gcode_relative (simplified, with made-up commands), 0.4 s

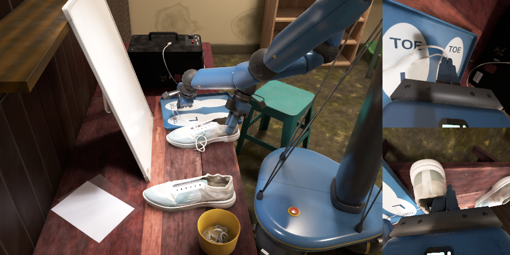R 383 72 57, 24 39 -89, -58 79 19, 9. L 621 -72 33, 35 -42 -84, 40 -74 54, 0. Base. Camera 239 1090 825, 22 -77 -60, -96 -28 1

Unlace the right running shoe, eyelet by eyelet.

T1 G91 G1 X0.0 Y0.0 Z0.0 A0.0 B0.0 C0.0 S0.0
T2 G91 G1 X0.1 Y-0.1 Z-0.6 A0.0 B0.0 C0.0 S15.3
